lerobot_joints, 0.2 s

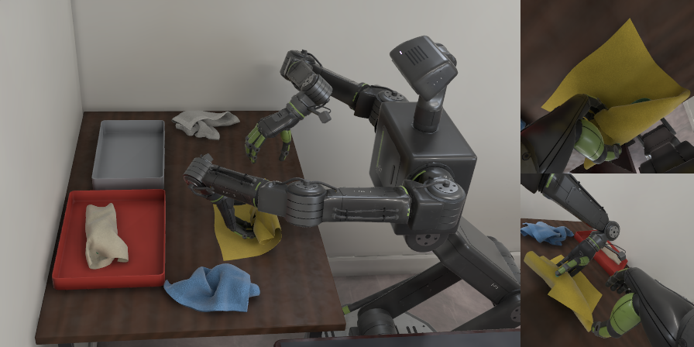R joints 97 46 -71 136 -114 91 -107, 399 -101 965, 14 3 -99, 95 27 15, 70, tips 15 5 124, 21 90 126, 4 89 125, -13 90 121, -28 92 108. L joints 93 4 -105 48 129 -110 46, 423 22 862, -97 -1 -24, -24 0 97, 58, tips 15 -11 124, 21 -84 126, 4 -84 125, -13 -77 121, -28 -79 109. Torso joints 281. Base. Camera 640 1392 1935, -12 -82 -56, -99 11 6
{"right_j1.pos": 96.9, "right_j2.pos": 45.9, "right_j3.pos": -71.4, "right_j4.pos": 136.4, "right_j5.pos": -113.6, "right_j6.pos": 90.6, "right_j7.pos": -107.5, "right_grip.pos": 73, "right_thumb_x.pos": 14.9, "right_thumb_y.pos": 4.7, "right_thumb_z.pos": 124.5, "right_index_x.pos": 20.6, "right_index_y.pos": 89.8, "right_index_z.pos": 125.6, "right_middle_x.pos": 4.0, "right_middle_y.pos": 89.0, "right_middle_z.pos": 125.3, "right_ring_x.pos": -12.7, "right_ring_y.pos": 89.8, "right_ring_z.pos": 121.3, "right_little_x.pos": -27.9, "right_little_y.pos": 91.8, "right_little_z.pos": 108.3, "left_j1.pos": 93.0, "left_j2.pos": 4.0, "left_j3.pos": -104.6, "left_j4.pos": 47.9, "left_j5.pos": 129.5, "left_j6.pos": -109.7, "left_j7.pos": 45.8, "left_grip.pos": 60, "left_thumb_x.pos": 15.2, "left_thumb_y.pos": -11.3, "left_thumb_z.pos": 124.3, "left_index_x.pos": 21.2, "left_index_y.pos": -84.3, "left_index_z.pos": 125.6, "left_middle_x.pos": 4.1, "left_middle_y.pos": -83.7, "left_middle_z.pos": 125.3, "left_ring_x.pos": -12.9, "left_ring_y.pos": -76.6, "left_ring_z.pos": 121.1, "left_little_x.pos": -27.6, "left_little_y.pos": -79.4, "left_little_z.pos": 109.4, "t1.pos": 281.2, "forward.pos": 0.0, "left.pos": 0.0, "turn_left.pos": 0.0}

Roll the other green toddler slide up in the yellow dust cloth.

{"right_j1.pos": 96.9, "right_j2.pos": 45.3, "right_j3.pos": -71.6, "right_j4.pos": 136.2, "right_j5.pos": -113.9, "right_j6.pos": 90.9, "right_j7.pos": -106.9, "right_grip.pos": 73, "right_thumb_x.pos": 15.0, "right_thumb_y.pos": 4.4, "right_thumb_z.pos": 124.5, "right_index_x.pos": 20.7, "right_index_y.pos": 90.0, "right_index_z.pos": 125.7, "right_middle_x.pos": 3.9, "right_middle_y.pos": 89.3, "right_middle_z.pos": 125.3, "right_ring_x.pos": -12.7, "right_ring_y.pos": 89.6, "right_ring_z.pos": 121.3, "right_little_x.pos": -27.9, "right_little_y.pos": 91.9, "right_little_z.pos": 108.5, "left_j1.pos": 93.1, "left_j2.pos": 4.0, "left_j3.pos": -104.7, "left_j4.pos": 48.0, "left_j5.pos": 129.4, "left_j6.pos": -109.6, "left_j7.pos": 45.8, "left_grip.pos": 44, "left_thumb_x.pos": 15.4, "left_thumb_y.pos": -23.5, "left_thumb_z.pos": 123.4, "left_index_x.pos": 21.1, "left_index_y.pos": -77.7, "left_index_z.pos": 125.0, "left_middle_x.pos": 4.2, "left_middle_y.pos": -79.0, "left_middle_z.pos": 124.6, "left_ring_x.pos": -12.8, "left_ring_y.pos": -76.2, "left_ring_z.pos": 121.0, "left_little_x.pos": -27.5, "left_little_y.pos": -79.2, "left_little_z.pos": 109.4, "t1.pos": 281.2, "forward.pos": 0.0, "left.pos": 0.0, "turn_left.pos": 0.0}
